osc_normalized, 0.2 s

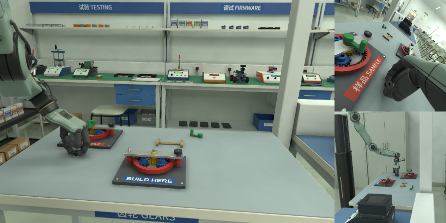R 551 102 20, 0 0 -100, 0 -100 0, 22, tips 19 35 149, 31 75 151, 8 76 150, -13 48 80. Base. Camera -221 -302 415, 96 8 -29, 9 -100 2

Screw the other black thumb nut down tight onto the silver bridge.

[0.000, 0.000, 0.000, 0.000, 0.000, 0.000, 0.88, -0.001, -0.013, -0.005, 0.001, 0.004, -0.004, 0.000, 0.007, 0.001, 0.000, 0.000, 0.000, 0.000, 0.000, 0.000]
